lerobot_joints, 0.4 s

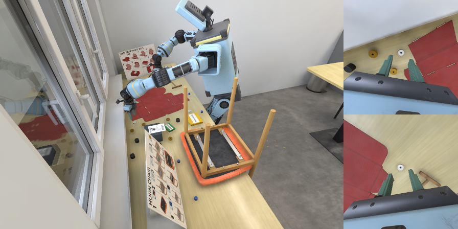R joints 106 20 -118 74 96 -62 54, 547 -138 78, 0 0 -100, -1 -100 0, 42. L joints 104 50 -119 62 104 -61 9, 545 477 73, 0 0 -100, 0 -100 0, 42. Torso joints 472. Base. Camera -108 1434 945, 26 -74 -62, -96 -28 -6
{"right_j1.pos": 105.7, "right_j2.pos": 19.7, "right_j3.pos": -117.9, "right_j4.pos": 74.2, "right_j5.pos": 96.4, "right_j6.pos": -62.1, "right_j7.pos": 54.2, "right_grip.pos": 38, "left_j1.pos": 103.9, "left_j2.pos": 49.9, "left_j3.pos": -118.5, "left_j4.pos": 61.6, "left_j5.pos": 103.9, "left_j6.pos": -61.5, "left_j7.pos": 8.6, "left_grip.pos": 38, "t1.pos": 472.2, "forward.pos": 0.0, "left.pos": 0.0, "turn_left.pos": 0.0}

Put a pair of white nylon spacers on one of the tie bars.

{"right_j1.pos": 102.4, "right_j2.pos": 17.6, "right_j3.pos": -120.0, "right_j4.pos": 70.6, "right_j5.pos": 96.0, "right_j6.pos": -58.4, "right_j7.pos": 53.5, "right_grip.pos": 38, "left_j1.pos": 97.4, "left_j2.pos": 46.2, "left_j3.pos": -117.0, "left_j4.pos": 55.0, "left_j5.pos": 104.9, "left_j6.pos": -58.4, "left_j7.pos": 5.7, "left_grip.pos": 38, "t1.pos": 471.4, "forward.pos": -0.1, "left.pos": 0.1, "turn_left.pos": 0.0}
